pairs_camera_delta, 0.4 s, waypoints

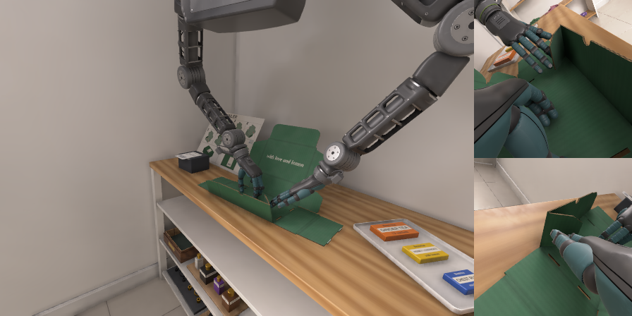R 203 182 733, 6 97 24, -89 -6 45, 30, tips 55 104 74, 27 143 97, 4 154 101, -17 139 104. L 46 133 910, -3 96 29, -72 -22 66, 53, tips 15 -12 124, 23 -82 126, 6 -78 125, -10 -41 63. Base. Camera 1185, 3 -96 -29

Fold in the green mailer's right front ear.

R: position x=-14 y=+5 z=+10 rotation rx=-0.3 ry=-1.2 rz=+0.0 grip=+1 index index_x=+0 index_y=+0 index_z=+0 middle middle_x=+0 middle_y=-1 middle_z=+0 ring ring_x=+0 ring_y=+5 ring_z=-6 | L: position x=-3 y=+8 z=+5 rotation rx=+0.6 ry=+0.0 rz=+0.3 grip=-15 thumb thumb_x=+1 thumb_y=-3 thumb_z=+0 index index_x=+0 index_y=+2 index_z=-1 middle middle_x=+0 middle_y=+0 middle_z=+0 ring ring_x=+0 ring_y=+0 ring_z=+0 | base forward=+0 left=+0 turn_left=+0.0
